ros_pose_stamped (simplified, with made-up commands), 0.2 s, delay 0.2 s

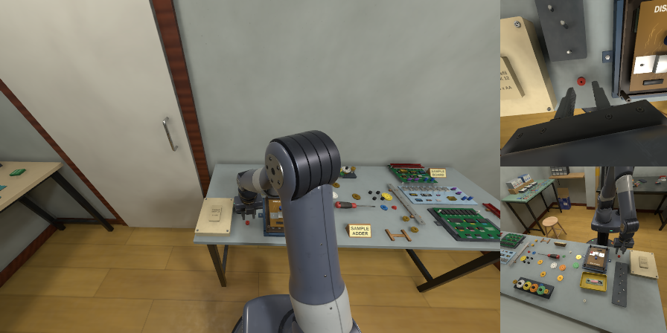R 451 168 862, 1 0 -100, 17 -99 0, 34. Base. Camera 26 156 1504, 77 1 -64, 2 -100 0
pose: {position: {x: 0.4515, y: 0.1681, z: 0.8622}, orientation: {x: 0.996, y: 0.085, z: 0.003, w: 0.001}}
gripper: {position: 0.0338}
base: {forward: 0.0000, left: 0.0000, turn_left: 0.000}

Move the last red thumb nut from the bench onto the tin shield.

pose: {position: {x: 0.4511, y: 0.1737, z: 0.8467}, orientation: {x: 0.978, y: 0.206, z: 0.003, w: 0.000}}
